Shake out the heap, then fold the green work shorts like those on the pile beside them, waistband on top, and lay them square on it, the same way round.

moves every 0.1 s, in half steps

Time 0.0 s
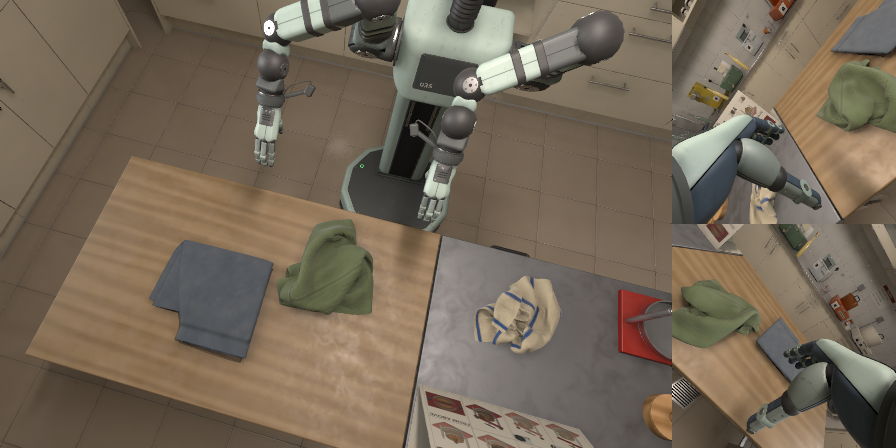C568 R472719390500600499476499403081t513490603i518589604m503590605r489590602e528636423 L563715354500600500524500597081t513510603i518411604m503411605r489410602e627636398

R502498501 L503498502
B502495500
B507484500
L497500501 B514470500
B519459500
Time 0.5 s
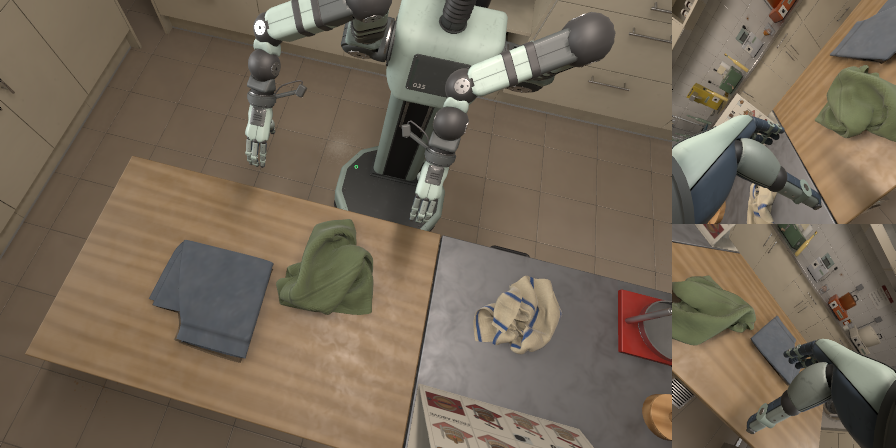C568 R464718388499600499476499403081t513490603i518589604m503590605r489590602e521637421 L555715353499600500524500597081t513510603i518411604m503411605r489410602e620636396

R486508501 B520455501
R492504502 B518460501
B513470500
B507486500
hold
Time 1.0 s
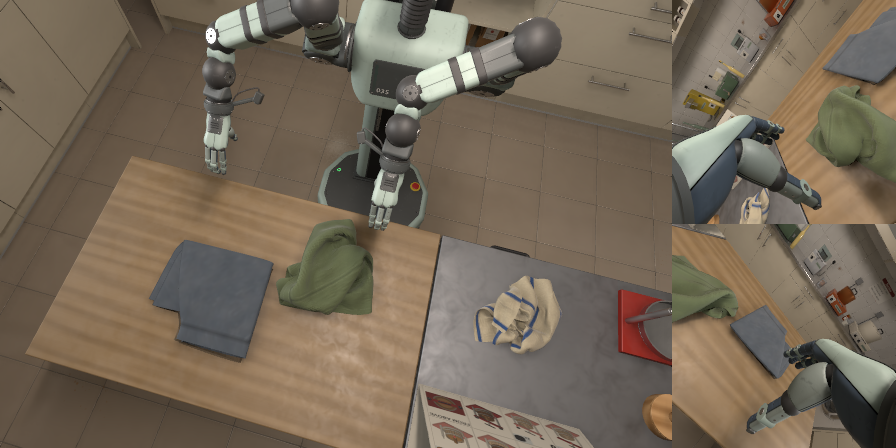C568 R443719385501600500476500403081t513490603i518589604m503590605r489590602e502636418 L534715349501600500524500597081t513510603i518411604m503411605r489410602e600636393

hold
hold
hold
hold
hold
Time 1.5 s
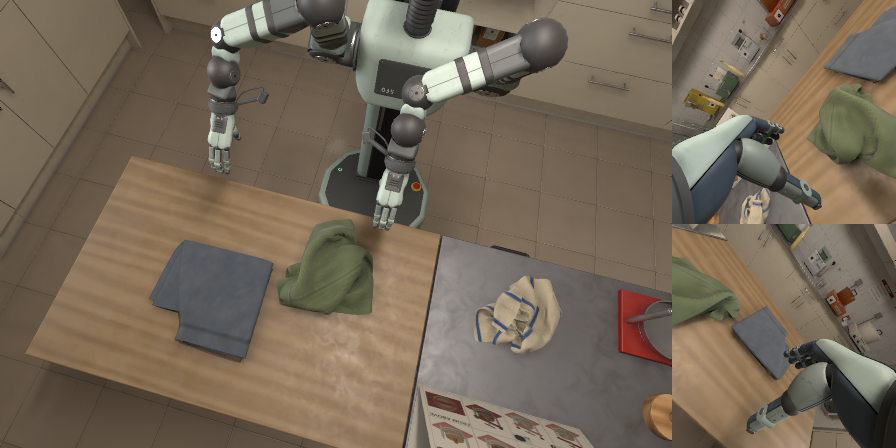C568 R445719385501600500476500403081t513490603i518589604m503590605r489590602e501636418 L536716349501600500524500597081t513510603i518411604m503411605r489410602e600636393

hold
hold
hold
R515512472499502502500t500501500i500499500m500499500r500499500
R526528441497504501500t500504501i500496501m500496500r500496500
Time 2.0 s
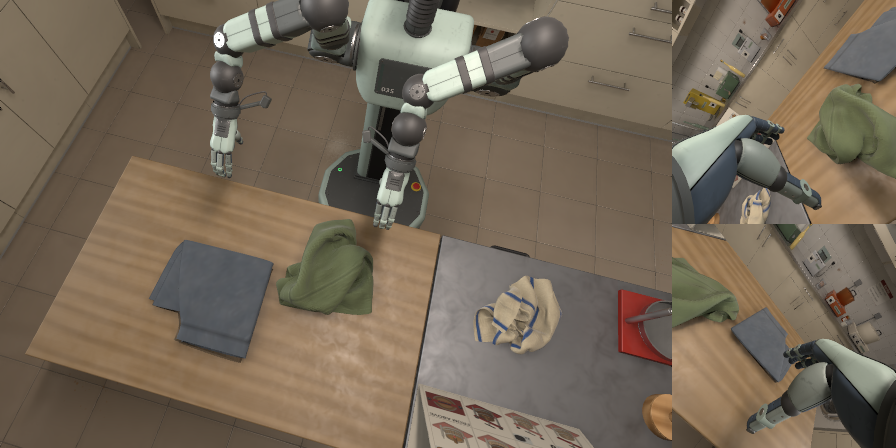C568 R447721380500600499475499403081t513490603i518588605m503589605r489589602e503637416 L536715349500600500524500597081t513510603i518411604m503411605r489410602e600636393

R533534431497506501500t500504501i500495501m500495500r500495500
R534532432496506502500t500506501i500494501m500495500r500495500e532526470
R537530436496506502500t500504501i500497500m500499500r500496500e524516484
R537528436495506501500t500510502i500495501m500498500e515508490
R533530434495506501500t500501500i500499500r500499500e508508491
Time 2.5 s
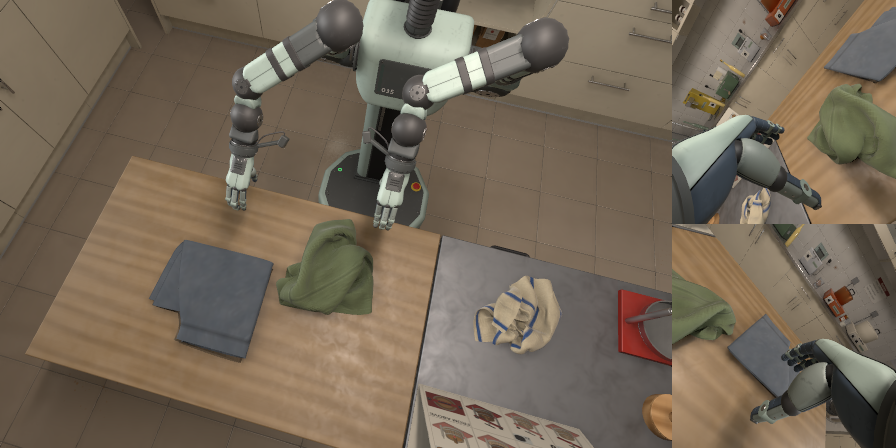C568 R456730361499600496470496405070t513499606i518581606m503584605r490583602e510643410 L537715349500600500524500597081t513510603i518411604m503411605r489410602e600636393

R532532433496506502500t500504500i500498500r500499500e505510489
R532532433496504502500t500511501i500493501m500496501e501512487
R533530434496504502500t500498499i500502499m500499500e495514485
R534530436496506502500t500495499i500503499m500499500e492516483
R534530436496506502500i500505499e488520481
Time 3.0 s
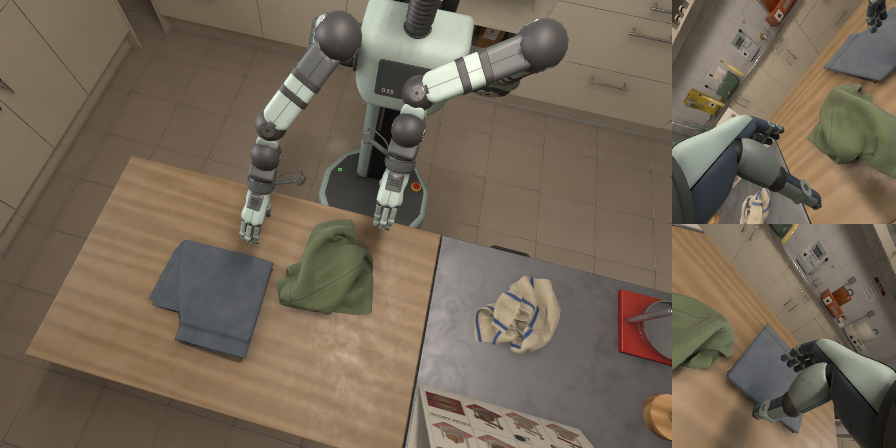C568 R465739342497600493465492407069t513499605i518581605m503581605r490582602e510646406 L536715349500600500524500597081t513510603i518411604m503411605r489410602e600636393

R533530434496506502500e484524476
R533532434496506502500e481530474
R533532434495506501500e478534470
R533532434495506501500e479540469
R532530433496506502500e486546466
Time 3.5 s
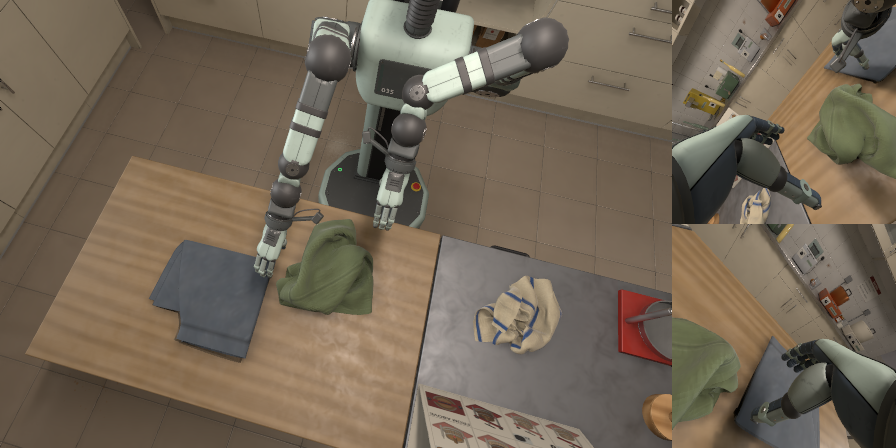C568 R474748322495599490460489409071t513497605i518582605m503581605r490582602e505654400 L536715349500600500524500597081t513510603i518411604m503411605r489410602e600636393

R531530434496506502500e498556464
R532530435496504502500
R535530439496504502500
R522516464
R508504491
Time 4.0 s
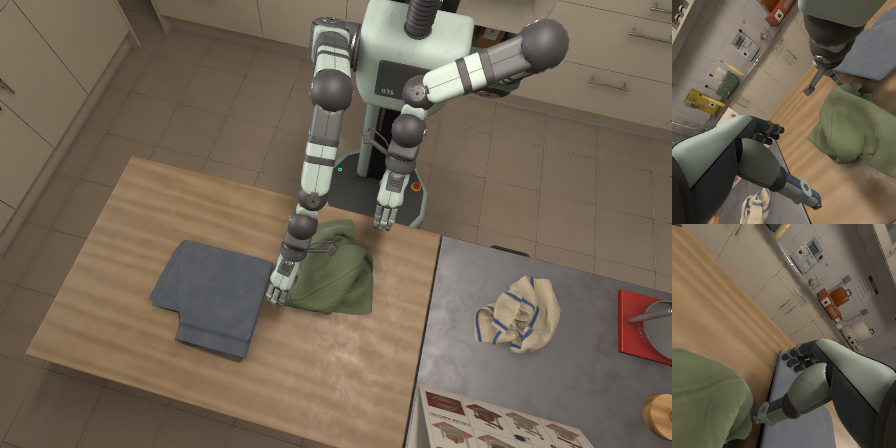C568 R481755308494599488457486411072t513497605i518582605m503581605r490582602e506667392 L537716349500600500524500597081t513510603i518411604m503411605r489410602e600636393

hold
hold
hold
hold
R499498502
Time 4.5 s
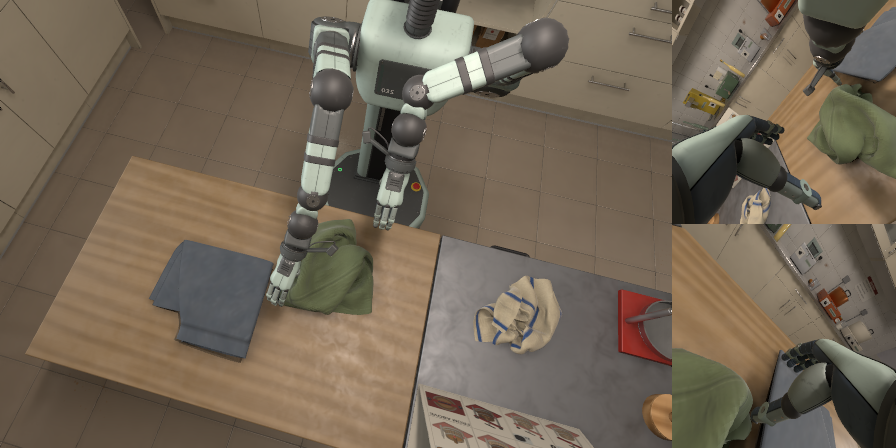C568 R480755308494599487457486411072t513497605i518582605m503581605r490582602e506667391 L537715349500600500524500597081t513510603i518411604m503411605r489410602e600636393

R498496503
hold
hold
hold
hold
R497516501t500503500i500497500m500497500r500497500
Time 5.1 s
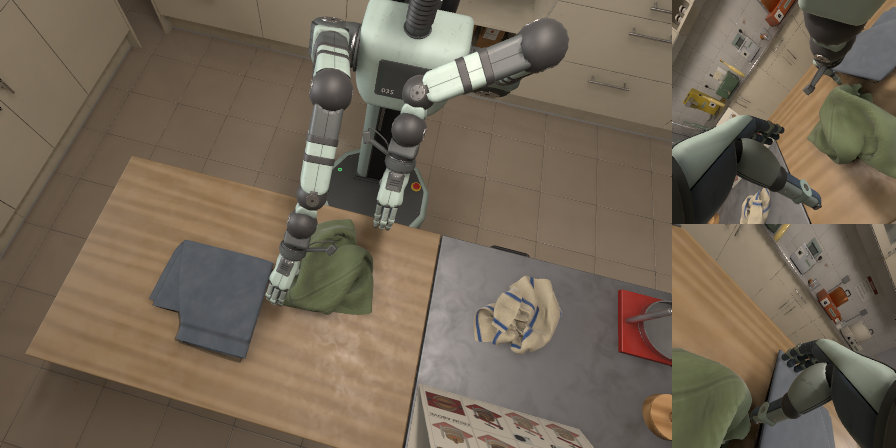C568 R480755308494599487457486411071t513498605i518582605m503581605r490582602e506667392 L537715349500600500524500597081t513510603i518411604m503411605r489410602e600636393

R494534499t500508501i500495501m500498500
R493542496t500501500i500498500m500499500r500499500
R495542497t500504500i500497500m500499500r500499500
R495540497t500513500i500492500m500496500
R494538499t500498500i500501500m500499500
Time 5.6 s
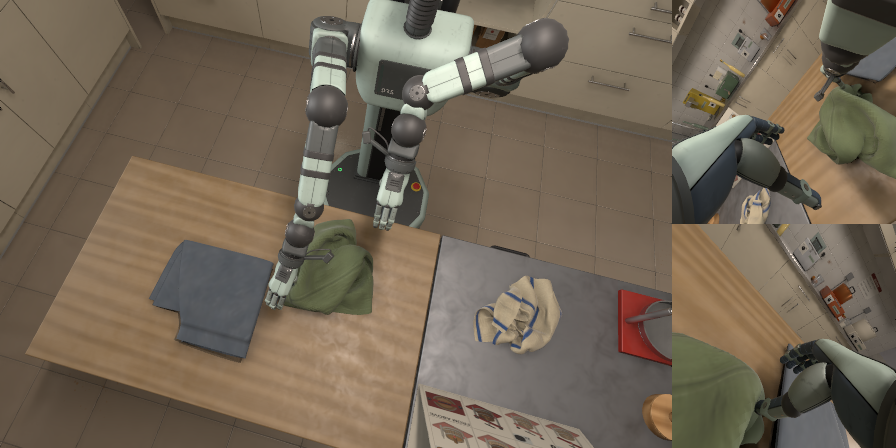C568 R478767306494599488457486411055t513508605i518574606m503577605r490579602e504676388 L537715349500600500524500597081t513510603i518411604m503411605r489410602e600636393

R497532501i500503500
R499526502t500492499
R501522503
R501522503
R502522501
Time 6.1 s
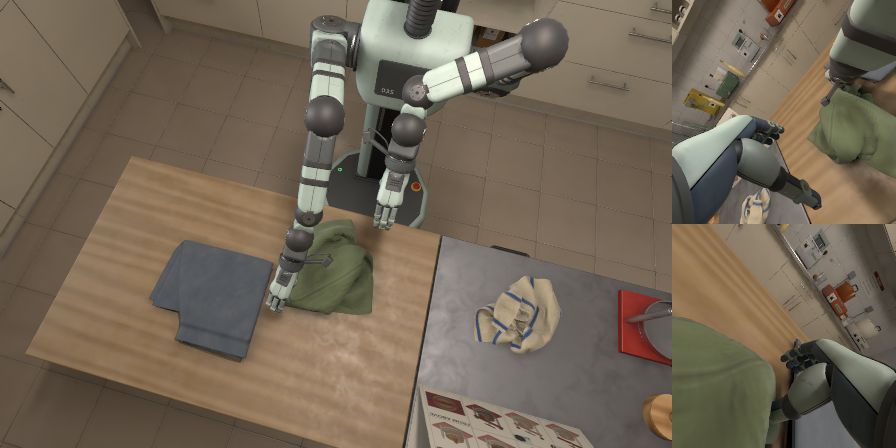C568 R478775306494599487457486411065t513500604i518578606m503578605r490579602e503684386 L537715349500600500524500597081t513510603i518411604m503411605r489410602e600636393

R501524503
R501522503
R501522503
R501514503
hold
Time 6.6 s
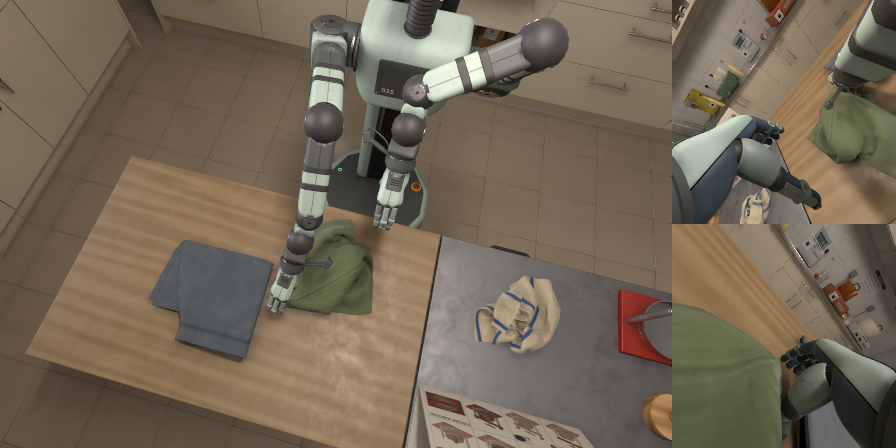C568 R478779306494599487457486411065t513500604i518578606m503578605r490579602e503687386 L537715349500600500524500597081t513510603i518411604m503411605r489410602e600636393

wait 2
Rt500505500i500497500m500497500r500497500
Rt500506500i500496500m500495500r500495500
Rt500506500i500496500r500495500
Rt500506500i500496500m500495500r500495500
Rt500506501i500496500m500495500r500495500
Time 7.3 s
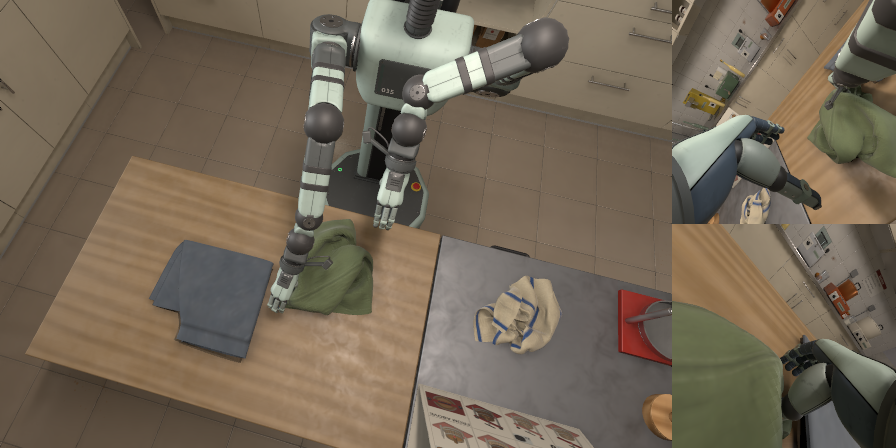C568 R478779306494599488457486411056t512505604i518574606m504573605r490574602e502687386 L537715349500600500524500597081t513510603i518411604m503411605r489410602e600636393

Rt500506501i500496500m500495500r500495500
Rt500505500i500496500m500495500r500495500
Ri500496500m500495500r500495500
Ri500495500m500495500r500495500
Rt501504500i500495500m500495500r500495500
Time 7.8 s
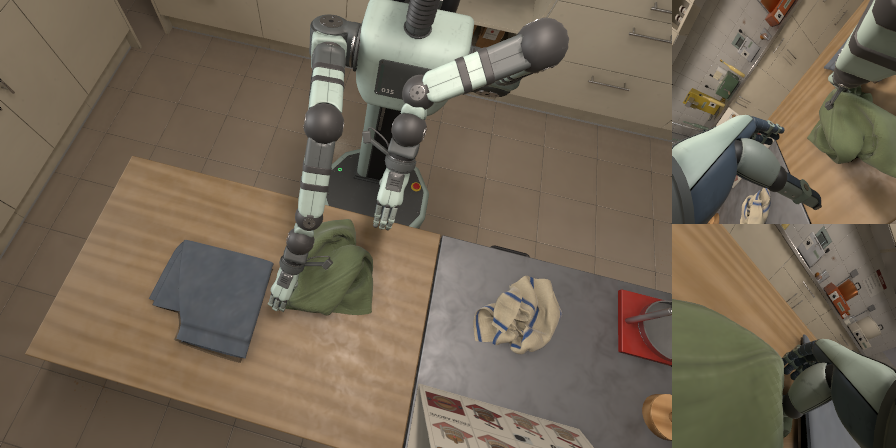C568 R478780306494599488457486411044t512510604i517568606m504565606r490566602e502687386 L537715349500600500524500597081t513510603i518411604m503411605r489410602e600636393

Rt501505500i500495500m500495500r500495500
Ri500495500m500495500r500495500
Rt501505500i500494500m500495500r500495500
Rt500505500i500494500m500494500r500495500
Ri500494500m500494500r500495500
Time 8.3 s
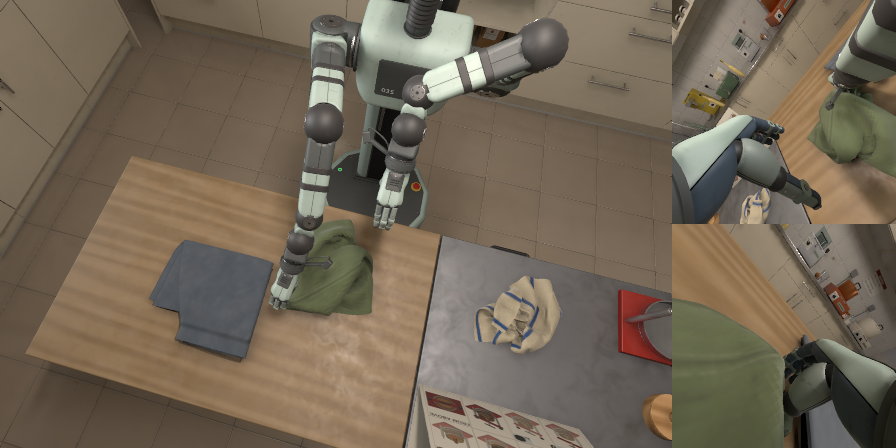C568 R478780306494599488457486411031t512515604i517559606m504558606r490558602e502687386 L537715349500600500524500597081t513510603i518411604m503411605r489410602e600636393

Rt500505500i500494500m500494500r500495500
Rt501505500i500494500m500494500r500495500
Rt501505500i500494500m500494500r500495500
Rt500505500i500494500m500494500r500495500
Rt500505500i500493500m500494500r500495500
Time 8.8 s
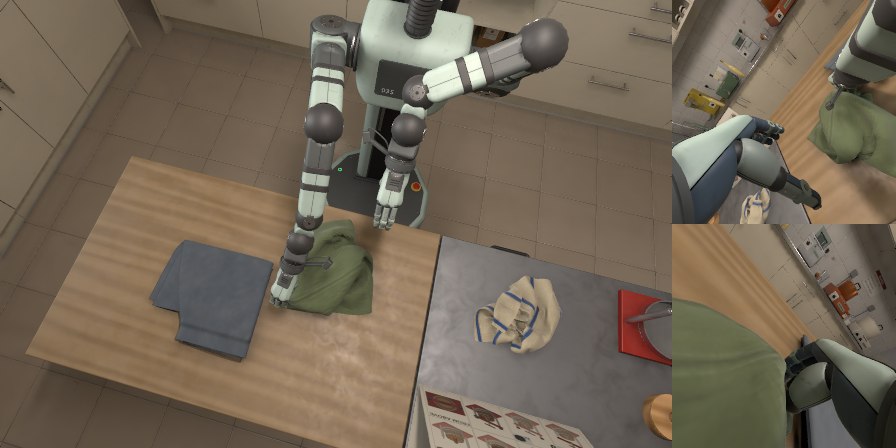C568 R478780306494599488457486411017t512520605i517551606m504549606r490551602e503687386 L537715349500600500524500597081t513510603i518411604m503411605r489410602e600636393

Rt500506500i500493500m500494500r500495500
Rt501506500i500493499m500494499r500495500
Rt501506500i500492498m500494499r500495500
Rt500507499i500493498m500494499r500495500
Rt500507500m500496500r500495500
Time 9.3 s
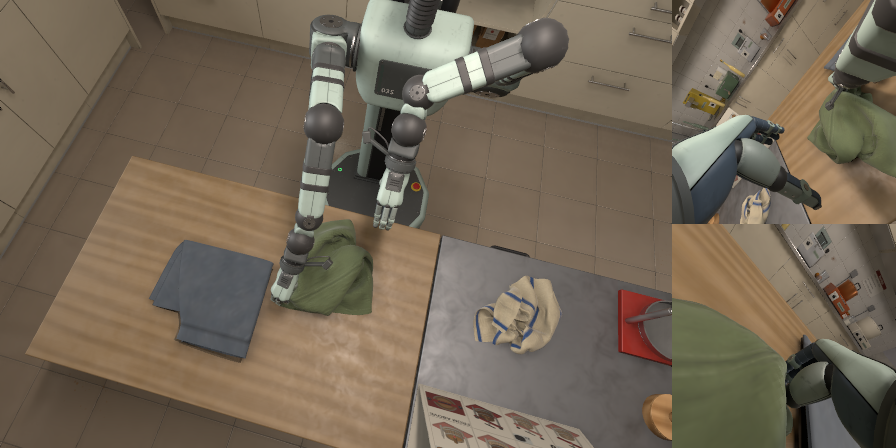C568 R478780306494599487457486411003t512526605i518542605m503541606r490543602e503687386 L537715349500600500524500597081t513510603i518411604m503411605r489410602e600636393

Rt500505499i500497499m500499499r500495500
Rt502521493i499490496m501494497
Rt505536482i497480490m501488493
Rt507545471i496474484m502484490
Rm501484490
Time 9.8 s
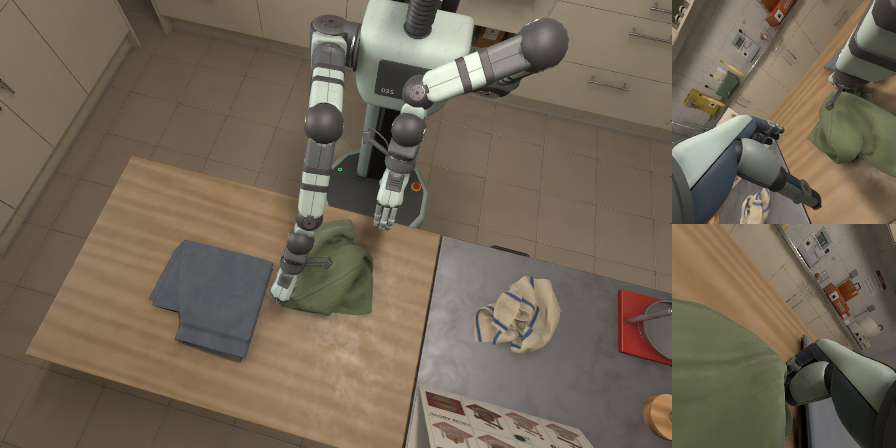C568 R478780306494599487457486411000t513528605i518540605m504541606r490538602e503687386 L537715349500600500524500597081t513510603i518411604m503411605r489410602e600636393

Ri496475484
Rt507544471
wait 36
R502494501 L503498502
R508474502 L512498500
R517450506500498500500 L523496497
